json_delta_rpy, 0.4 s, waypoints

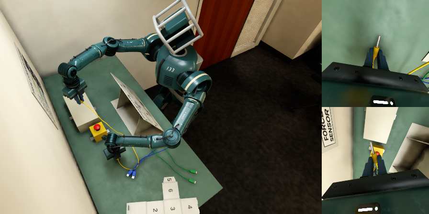R 607 -78 285, 0 1 -100, -90 -43 -1, 12. L 562 193 13, 0 -1 -100, -100 3 0, 13. Base. Camera 657 679 1089, -39 -48 -79, -83 56 6

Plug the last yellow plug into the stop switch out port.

{"right": {"position": {"x": 1.2, "y": -2.8, "z": 1.0}, "rotation": {"roll": -0.4, "pitch": -0.3, "yaw": 0.5}, "grip": 0.00}, "left": {"position": {"x": 2.1, "y": 0.7, "z": 14.0}, "rotation": {"roll": -0.4, "pitch": -0.3, "yaw": 5.0}, "grip": 0.00}, "base": {"forward": -0.1, "left": 0.1, "turn_left": 0.0}}
